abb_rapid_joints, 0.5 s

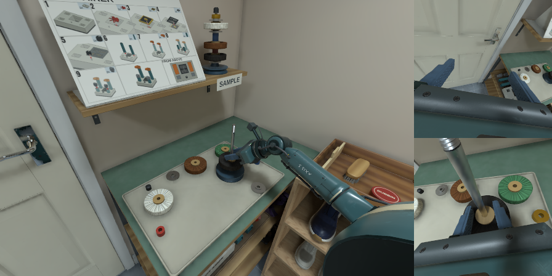R joints 19 49 -9 86 -106 48 -29, 589 -390 103, 75 34 -57, 41 -91 0, 40. L joints 151 -11 98 128 91 92 -118, 355 430 427, 86 -16 -48, -16 -99 5, 110. Torso joints 402. Base. Head -27 32. Camera 109 -40 552, 76 -38 -53, -45 -89 0
T_ROB_R: MoveAbsJ [18.5,48.8,-9.2,85.9,-106.5,48.0,-28.9], vmax, fine, tool0;
T_ROB_R: g_MoveTo 39.7;
T_ROB_L: MoveAbsJ [150.9,-11.1,97.7,127.7,90.8,92.4,-118.3], vmax, fine, tool0;
T_ROB_L: g_MoveTo 110.0;
Set_torso [402.2];
Set_base [0.0,0.0,0.0];
Set_head [-26.6,32.3];

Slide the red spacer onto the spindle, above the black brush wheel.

T_ROB_R: MoveAbsJ [3.9,53.4,-2.3,101.4,-107.1,47.1,-22.6], vmax, fine, tool0;
T_ROB_L: MoveAbsJ [150.8,-11.1,97.8,127.7,90.8,92.4,-118.4], vmax, fine, tool0;
Set_base [0.1,-0.1,0.0];
